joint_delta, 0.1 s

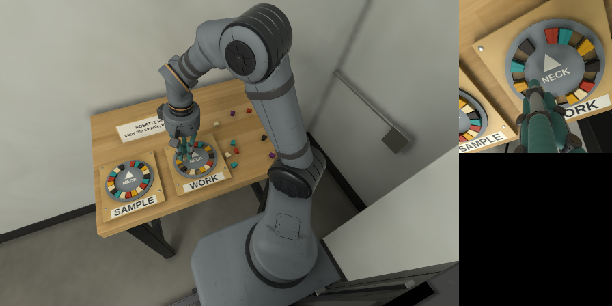R joints 37 -71 21 113 -3 51 -2, 447 130 62, -4 13 -99, 27 -95 -13, 17. Torso joints 680. Base. Head -22 56. Camera 6 143 682, 52 -21 -83, -37 -93 0

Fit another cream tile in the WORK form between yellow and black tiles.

R485485507504527480524495 B500500500 E500499
